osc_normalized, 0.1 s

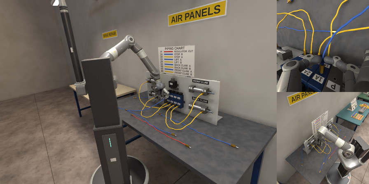R 158 -546 144, -35 -23 -91, 77 47 -42, 5, tips 0 -15 158, 30 124 157, 0 13 160, -30 122 160. Base. Camera -1201 -196 701, 95 -7 -31, -10 -99 -10

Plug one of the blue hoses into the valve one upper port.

[0.000, 0.000, 0.000, 0.000, 0.000, 0.000, 1.00, 0.000, 0.000, 0.000, 0.000, 0.000, 0.000, 0.000, 0.000, 0.000, 0.000, 0.000, 0.000, 0.000, 0.000, 0.000]
